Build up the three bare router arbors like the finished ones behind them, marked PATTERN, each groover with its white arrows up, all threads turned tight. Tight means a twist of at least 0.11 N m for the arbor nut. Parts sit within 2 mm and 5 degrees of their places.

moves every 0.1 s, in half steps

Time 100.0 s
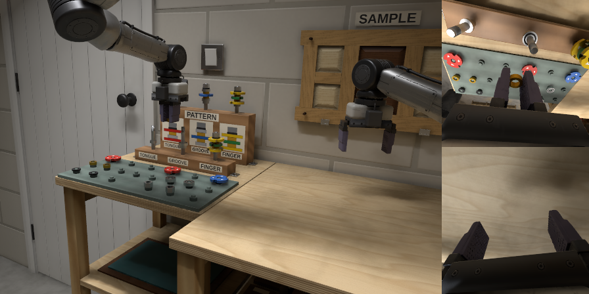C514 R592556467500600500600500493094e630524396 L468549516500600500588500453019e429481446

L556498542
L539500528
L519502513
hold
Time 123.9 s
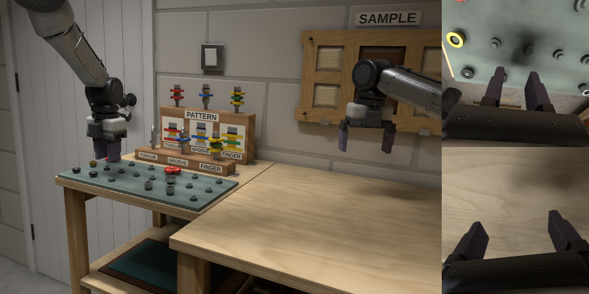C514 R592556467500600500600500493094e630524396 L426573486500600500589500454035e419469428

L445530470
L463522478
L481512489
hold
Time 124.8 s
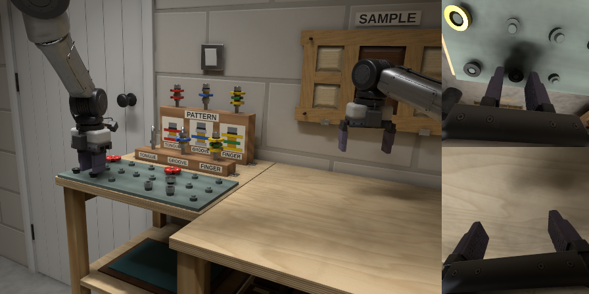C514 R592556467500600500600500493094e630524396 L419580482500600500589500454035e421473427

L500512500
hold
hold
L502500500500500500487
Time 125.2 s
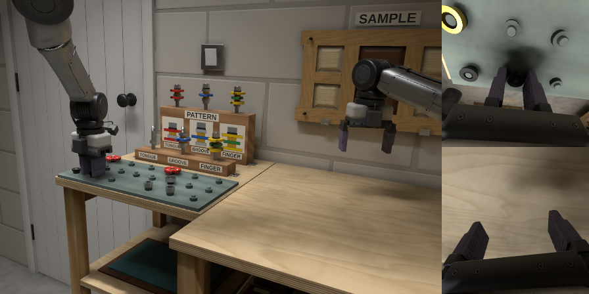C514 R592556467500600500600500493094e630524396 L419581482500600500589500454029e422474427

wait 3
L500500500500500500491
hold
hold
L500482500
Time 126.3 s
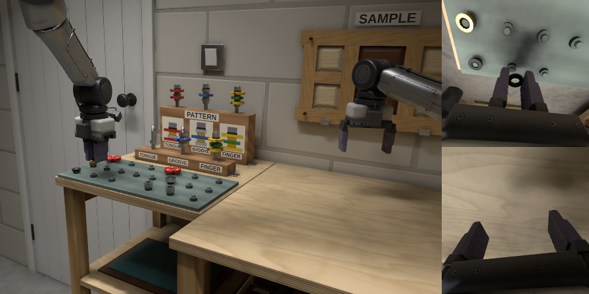C514 R592556467500600500600500493094e630524396 L422569484500600500589500454022e417464428

L556430540
L566440547
L572450551
L577462555
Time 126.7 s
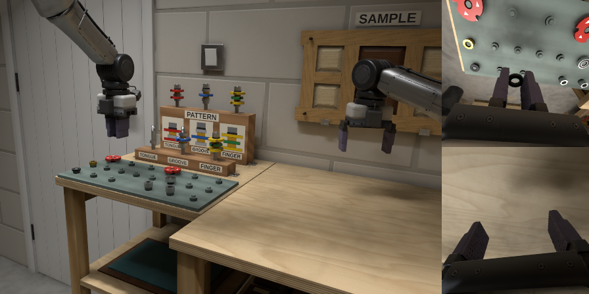C514 R592556467500600500600500493094e630524396 L436556494500600500589500454022e416461431

L579470556
L583476558
L583480558
L585486558
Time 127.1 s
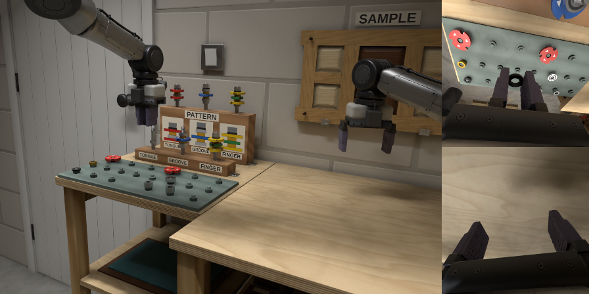C514 R592556467500600500600500493094e630524396 L451550505500600500589500454022e422472437

L583490558
L577496555
L568498549
L554500536
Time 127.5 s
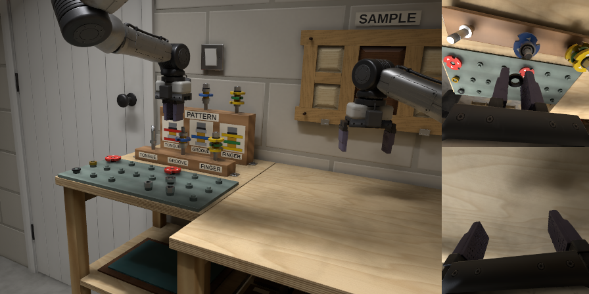C514 R592556467500600500600500493094e630524396 L470549518500600500589500453022e432484448

L537500524
L517502513
L504502504
hold
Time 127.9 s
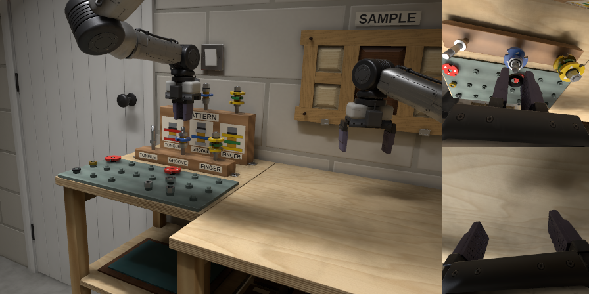C514 R592556467500600500600500493094e630524396 L475549522500600500589500454021e436487451

hold
L500516500
L500532500
L502536500
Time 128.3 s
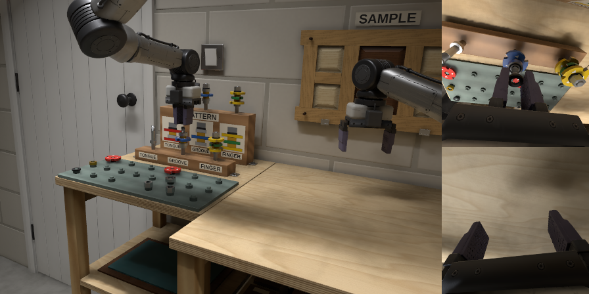C514 R592556467500600500600500493094e630524396 L475553522500600500589500453021e437489451

L500528500
L498522500
L500524498
L502518500
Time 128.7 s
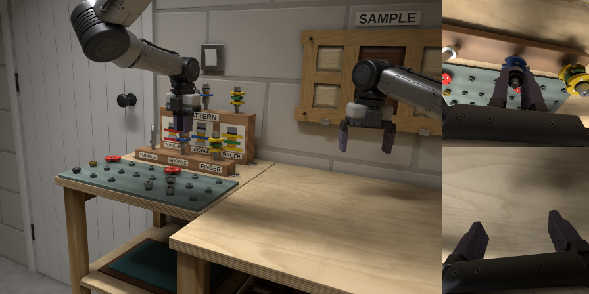C514 R592556467500600500600500493094e630524396 L475558522500600500589500454022e439491451

L500510500500500500513
L500504500
hold
hold
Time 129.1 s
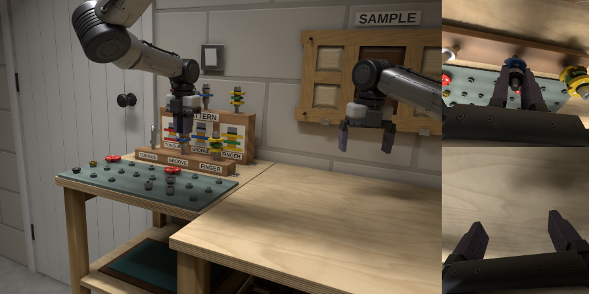C514 R592556467500600500600500493094e630524396 L475559522500600500589500454021e439491451

hold
hold
hold
hold
L494486490
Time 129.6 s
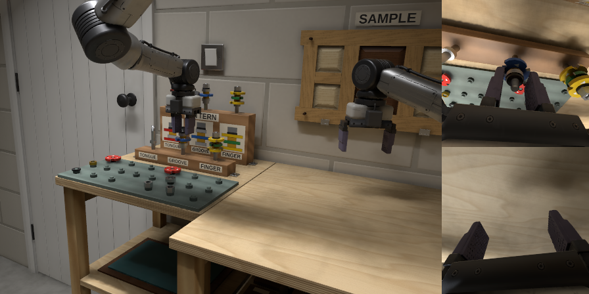C514 R592556467500600500600500493094e630524396 L475559522500600500589500454035e440491451

L487474479
L476470459
L473474443500498500497
L479488431500486500500
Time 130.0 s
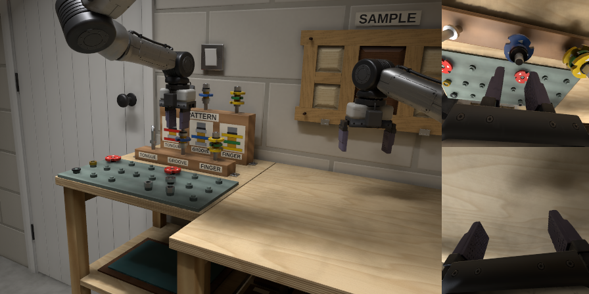C514 R592556467500600500600500493094e630524396 L471553513500600500589500454035e432485445

L489504426500472500500
L498518422500466500500
L503522424500464500500
L507526424498464500500
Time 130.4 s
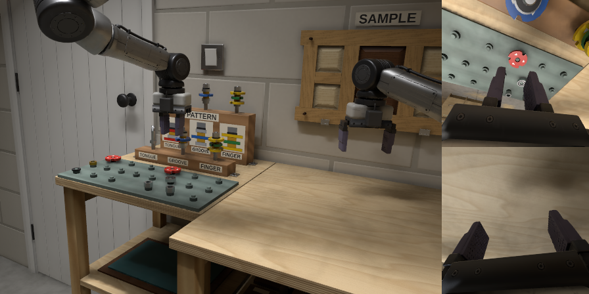C514 R592556467500600500600500493094e630524396 L470555499500600500596500473032e427481434

L507528426498466500500
L509528426500466500500
L509528426500464500500
L509530426500466500500e494494460
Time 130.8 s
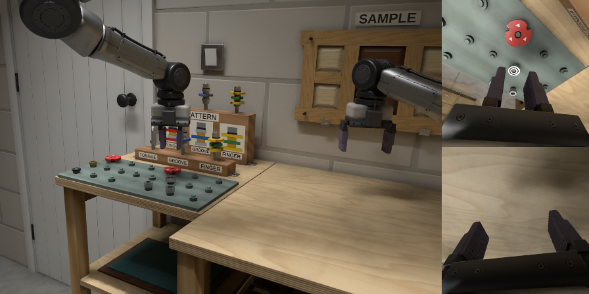C514 R592556467500600500600500493094e630524396 L472562480500600500600500503032e425480424

L509532428500466498500
L507532428500466500500
L509532428500464500500
L509532432500464500500
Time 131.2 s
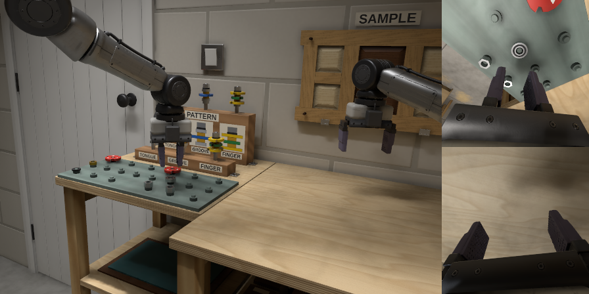C514 R592556467500600500600500493094e630524396 L474569464500600500596500529032e425481414

L505530440500466500500
L504524454500466500500
L502518466500468500500
L501510484500480500500
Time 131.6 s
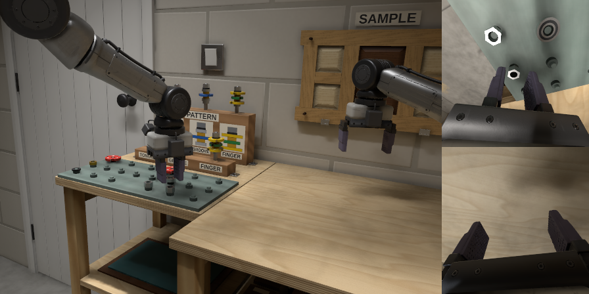C514 R592556467500600500600500493094e630524396 L475574454500600500585500552032e428483405

hold
hold
hold
L502520500
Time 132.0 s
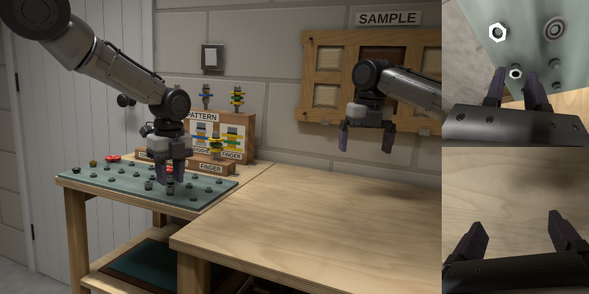C514 R592556467500600500600500493094e630524396 L475575453500600500584500555032e428483404

L502536500500500500493
L502530498
L500512500
L498504502
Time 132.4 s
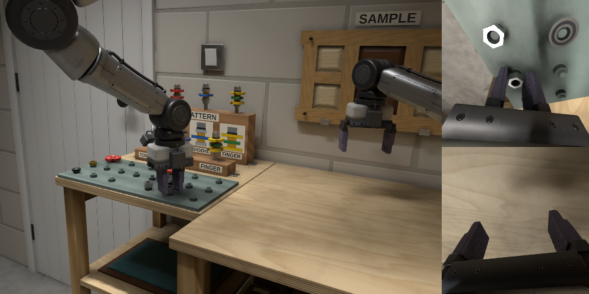C514 R592556467500600500600500493094e630524396 L475580453500600500584500555025e431487403

hold
hold
L500498500500500500486
hold
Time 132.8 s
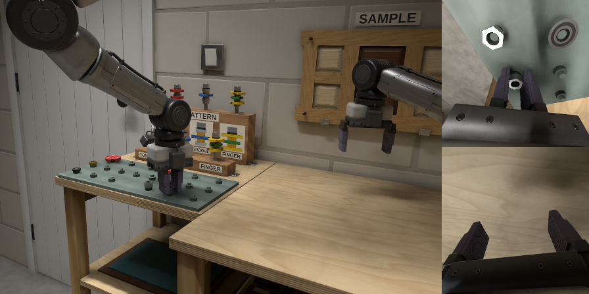C514 R592556467500600500600500493094e630524396 L475581453500600500584500555020e431487403

L500500500
hold
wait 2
L500482502500486500500
L500462504500470500500
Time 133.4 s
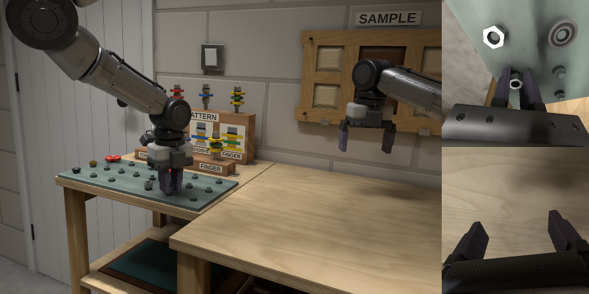C514 R592556467500600500600500493094e630524396 L475579454500600500581500558018e431486403

L499442516500466500500
L499430532500466500500
L500428552500466500500
L501432568500466500500
